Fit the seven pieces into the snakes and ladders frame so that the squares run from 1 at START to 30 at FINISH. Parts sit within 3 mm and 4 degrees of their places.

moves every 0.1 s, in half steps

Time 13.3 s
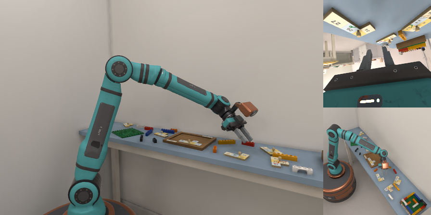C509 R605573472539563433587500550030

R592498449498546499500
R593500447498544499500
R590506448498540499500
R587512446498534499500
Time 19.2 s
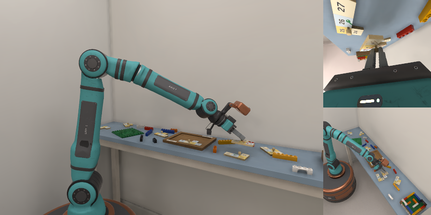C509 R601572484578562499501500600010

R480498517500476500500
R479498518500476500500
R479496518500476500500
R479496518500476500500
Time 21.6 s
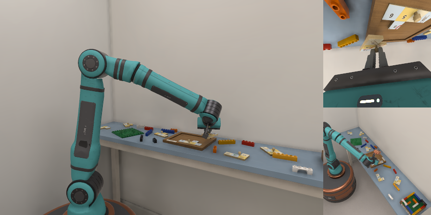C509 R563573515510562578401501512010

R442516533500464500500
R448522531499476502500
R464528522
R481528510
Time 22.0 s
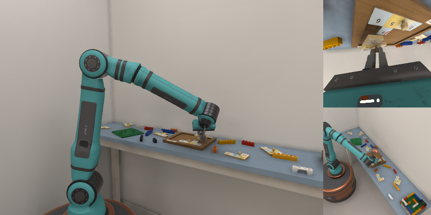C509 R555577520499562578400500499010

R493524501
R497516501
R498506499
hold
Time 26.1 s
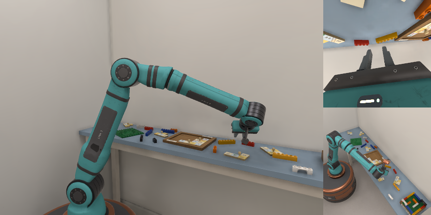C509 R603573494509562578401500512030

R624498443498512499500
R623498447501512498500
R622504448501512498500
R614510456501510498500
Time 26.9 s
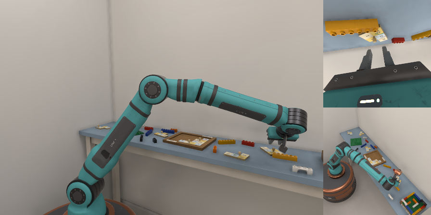C509 R638577481517562576402500521030

hold
hold
hold
R500506504
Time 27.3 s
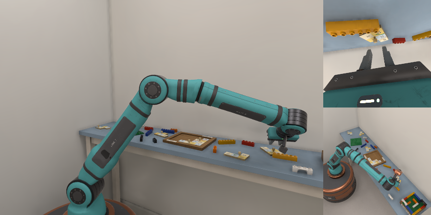C509 R638577481517562576402500522030

R500516509
R502532517
R503540520
R502536517
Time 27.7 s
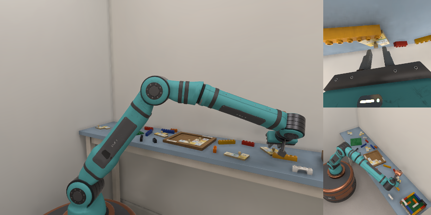C509 R638583484517562576402500522030

R501524512
hold
R499500502
hold
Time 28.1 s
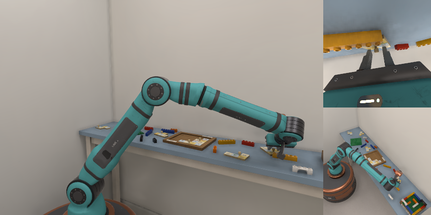C509 R639586485517562576402500522030

R498498499500500500470
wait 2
R498496499
R498494499
R498488499
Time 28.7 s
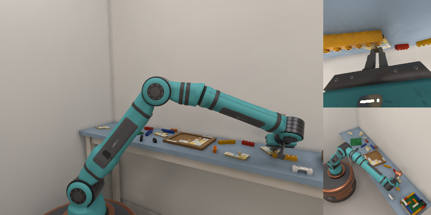C509 R639586485517562576402500522010

R498478499
R496468498
R496466498
R498470499
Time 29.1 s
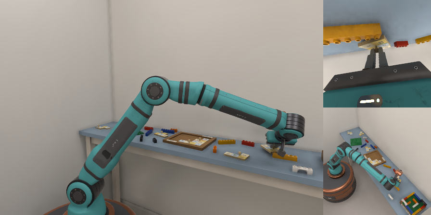C509 R639582485517562576402500522010

R498480499
hold
hold
hold
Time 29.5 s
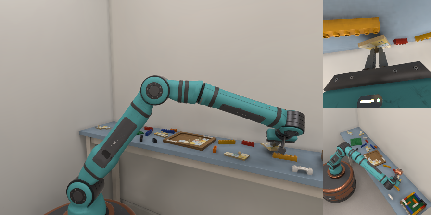C509 R639580485517562576402500522010

R492482503
R483466507500502500500
R454456519500510500500
R427458532500522500500
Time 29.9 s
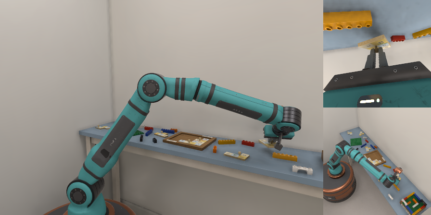C509 R635575487519562576403500525010

R413470538500534500500
R415482537498542499500
R425494531498546499500
R429498528500546500500
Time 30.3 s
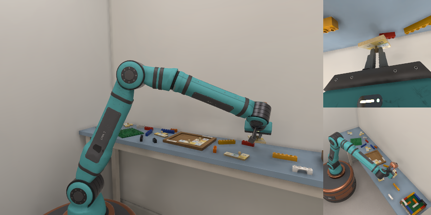C509 R621573493538562569412500548010

R427498527500546500500
R427496527500548500500
R425496526498548499500
R427494527500548500500
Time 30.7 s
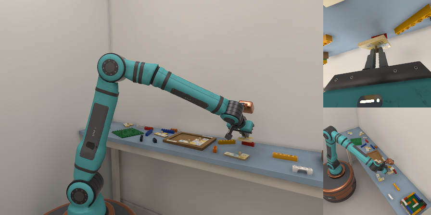C509 R608573498556562555430500571010

R425496526500546500500
R425496526500546500500
R425498526500546500500
R426498525500546500500
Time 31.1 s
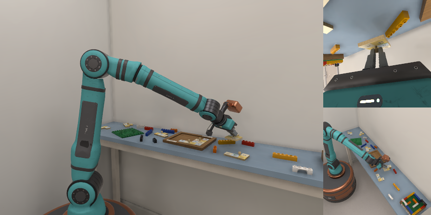C509 R596573503569562537452500588010

R434498522500540500500
R443496518498534499500
R454496514500528500500
R462496512500524500500
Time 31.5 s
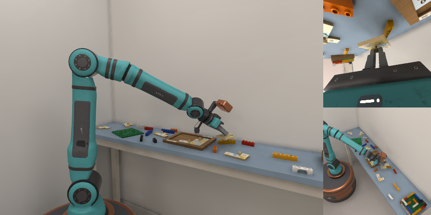C509 R586573506575562522471500596010

R468498510500520500500
R471498508500516500500
R471496508500516500500
R471496508500516500500
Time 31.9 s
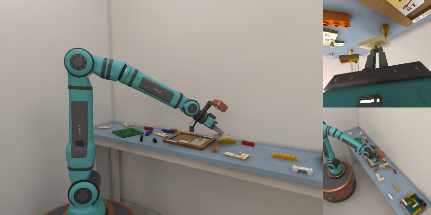C509 R581573508577562514482500598010

R469498508499518502500
R468496510500518500500
R463496510500522500500
R458496512500526500500
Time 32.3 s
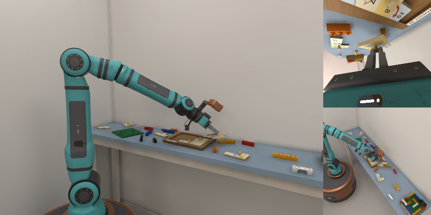C509 R575573510578563505493500600010

R445498514500532500500
R434496518500538500500
R425496522501544498500
R422494525501548498500
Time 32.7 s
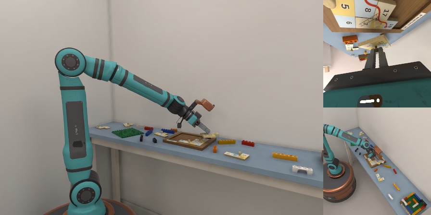C509 R564573513577562487516500599010

R419496525500548500500
R417496524500548500500
R415498524500548500500
R415500525500548500500
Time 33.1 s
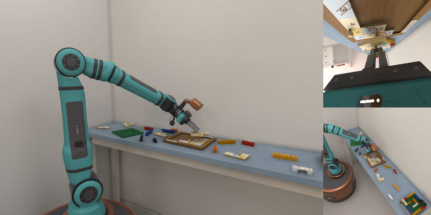C509 R550572517571562466544500590010

R414500527499548502500
R413500529501548503500
R407504531501546503500
R405508531501540503500
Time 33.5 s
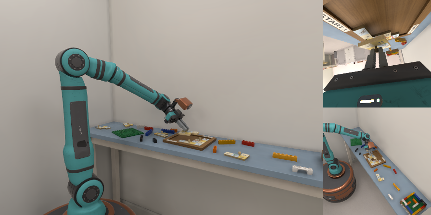C509 R535573522559562448567499574010

R412518531499528502500
R430526526501518503500
R455534517501508503500
R477534509
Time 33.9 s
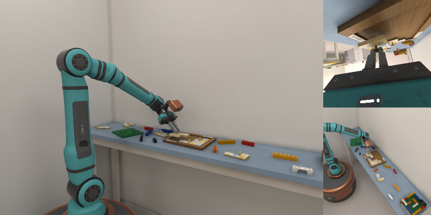C509 R524577527553562442574500567010

R492526503
R496516498
R498508499
hold
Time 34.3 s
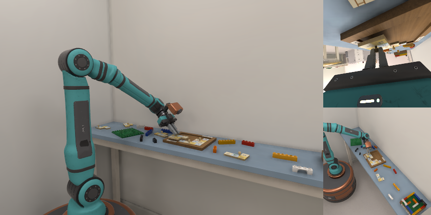C509 R523580527553562442574500567010

hold
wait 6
R498500499
hold
R498502499
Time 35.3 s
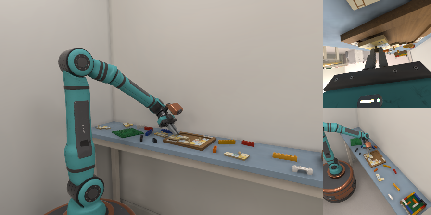C509 R523581527553562442574500567010

R498504499
R498506499
R496508498
R495508497
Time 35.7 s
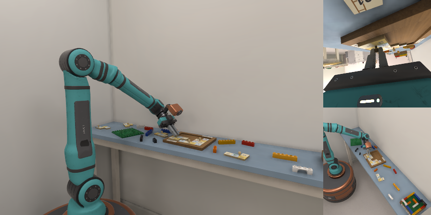C509 R523582527553562442574500567010

R495508497
R496506498
R498504499
hold
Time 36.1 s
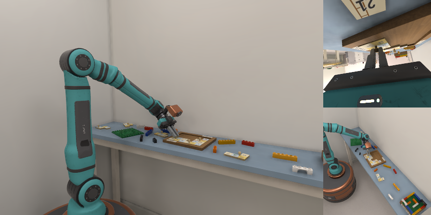C509 R523584527553562442574500567010

hold
R498498499500500500520
hold
hold
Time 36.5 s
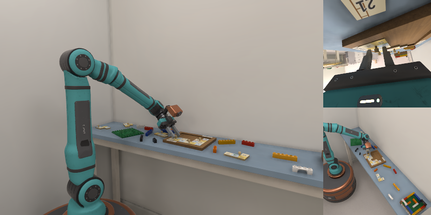C509 R523584527553562442574500567030

hold
R498496499
R495488502
R489476508
R479458523
R466446539500496500500
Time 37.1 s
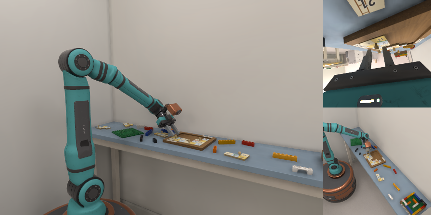C509 R521581528553562442574500567030

R451446564502488501500
R436458584502478501500
R428474600501474503500
R425490605501470503500
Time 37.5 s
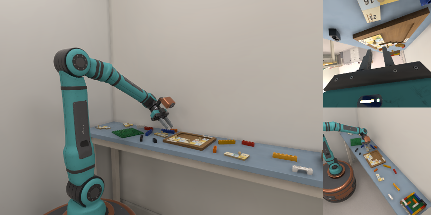C509 R512573541558563448567500574030

R427502604503472504500
R435512595503474504500
R452522570503480504500
R473528542
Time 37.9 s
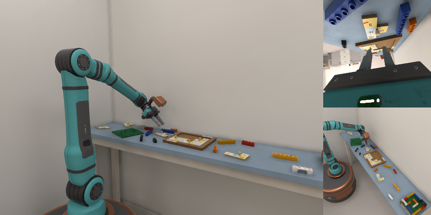C509 R500574558564564458554501584030

R490522519
R497510505
hold
hold
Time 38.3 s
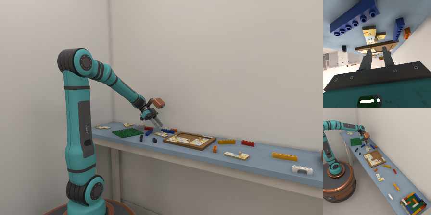C509 R499577561565565459553501585030

hold
hold
hold
R501500498
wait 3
R502506496
